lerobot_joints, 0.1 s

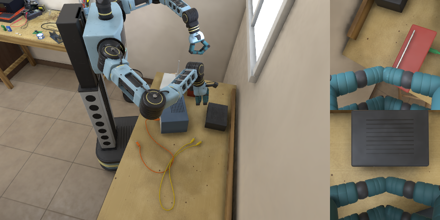R joints 70 58 -80 110 -122 81 -17, 519 -259 114, 33 -11 -94, -33 -94 -1, 0, tips 19 -4 107, 19 6 108, -19 5 108, -19 -5 107. L joints 98 33 -97 97 91 -55 68, 544 7 219, 30 -42 -85, -95 -11 -28, 0, tips 19 3 108, 19 -6 109, -19 -5 107, -19 4 107. Torso joints 706. Base. Camera 213 -986 946, 8 64 -77, 99 -11 2
{"right_j1.pos": 70.5, "right_j2.pos": 57.7, "right_j3.pos": -79.9, "right_j4.pos": 109.7, "right_j5.pos": -121.5, "right_j6.pos": 80.5, "right_j7.pos": -17.2, "right_grip.pos": 0, "right_thumb_x.pos": 18.6, "right_thumb_y.pos": -3.9, "right_thumb_z.pos": 107.3, "right_index_x.pos": 18.6, "right_index_y.pos": 5.5, "right_index_z.pos": 107.9, "right_middle_x.pos": -18.6, "right_middle_y.pos": 4.7, "right_middle_z.pos": 107.7, "right_ring_x.pos": -18.6, "right_ring_y.pos": -4.7, "right_ring_z.pos": 107.5, "left_j1.pos": 98.2, "left_j2.pos": 32.7, "left_j3.pos": -97.5, "left_j4.pos": 96.9, "left_j5.pos": 90.6, "left_j6.pos": -55.2, "left_j7.pos": 68.1, "left_grip.pos": 0, "left_thumb_x.pos": 18.6, "left_thumb_y.pos": 3.4, "left_thumb_z.pos": 107.8, "left_index_x.pos": 18.6, "left_index_y.pos": -5.8, "left_index_z.pos": 109.2, "left_middle_x.pos": -18.6, "left_middle_y.pos": -5.2, "left_middle_z.pos": 106.8, "left_ring_x.pos": -18.6, "left_ring_y.pos": 4.3, "left_ring_z.pos": 106.7, "t1.pos": 705.6, "forward.pos": 0.0, "left.pos": 0.0, "turn_left.pos": 0.0}

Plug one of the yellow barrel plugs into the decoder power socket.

{"right_j1.pos": 64.5, "right_j2.pos": 56.4, "right_j3.pos": -83.2, "right_j4.pos": 106.0, "right_j5.pos": -127.8, "right_j6.pos": 73.1, "right_j7.pos": -15.6, "right_grip.pos": 0, "right_thumb_x.pos": 18.6, "right_thumb_y.pos": 6.6, "right_thumb_z.pos": 97.5, "right_index_x.pos": 18.6, "right_index_y.pos": -11.3, "right_index_z.pos": 91.7, "right_middle_x.pos": -18.6, "right_middle_y.pos": -11.1, "right_middle_z.pos": 91.6, "right_ring_x.pos": -18.6, "right_ring_y.pos": 10.5, "right_ring_z.pos": 91.9, "left_j1.pos": 98.2, "left_j2.pos": 32.7, "left_j3.pos": -97.5, "left_j4.pos": 97.0, "left_j5.pos": 90.6, "left_j6.pos": -55.2, "left_j7.pos": 68.1, "left_grip.pos": 0, "left_thumb_x.pos": 18.6, "left_thumb_y.pos": -7.8, "left_thumb_z.pos": 98.2, "left_index_x.pos": 18.6, "left_index_y.pos": 12.0, "left_index_z.pos": 91.8, "left_middle_x.pos": -18.6, "left_middle_y.pos": 9.8, "left_middle_z.pos": 93.2, "left_ring_x.pos": -18.6, "left_ring_y.pos": -10.6, "left_ring_z.pos": 93.5, "t1.pos": 705.6, "forward.pos": 0.0, "left.pos": 0.0, "turn_left.pos": 0.0}
